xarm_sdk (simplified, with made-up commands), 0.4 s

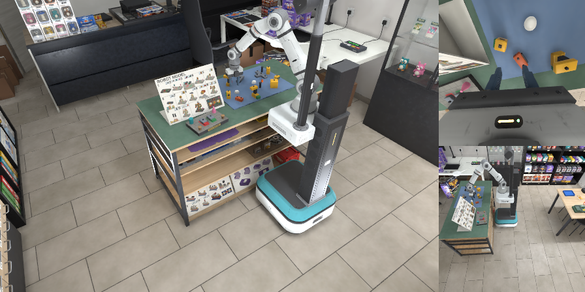R 513 218 134, -1 1 -100, -15 -99 -1, 44. Base. Camera -994 1189 1120, 66 -36 -65, -51 -86 -4
arm.set_servo_cartesian([512.9, 218.5, 133.7, -179.5, 0.6, -8.4])
arm.set_gripper_position(342)
base.move(0.0, 0.0, 0.0)

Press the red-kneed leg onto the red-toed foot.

arm.set_servo_cartesian([559.8, 110.3, 140.2, -180.1, 0.4, -14.3])
base.move(0.2, 0.0, 0.0)
